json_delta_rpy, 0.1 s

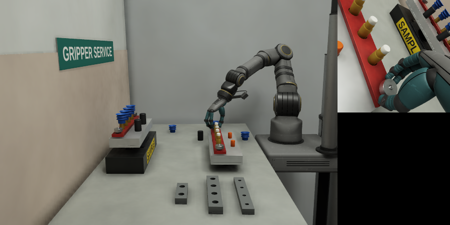R 366 91 90, 0 0 -100, 86 51 0, 26, tips 12 19 104, 20 56 105, 5 60 105. Base. Camera 437 1407 413, 9 -98 -20, -100 -9 -3

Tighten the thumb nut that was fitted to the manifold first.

{"arm": {"position": {"x": 0.2, "y": -0.4, "z": 0.0}, "rotation": {"roll": -0.1, "pitch": 0.0, "yaw": 6.0}, "grip": 0.48, "middle": {"middle_x": 0.0, "middle_y": -1.2, "middle_z": 0.3}}}
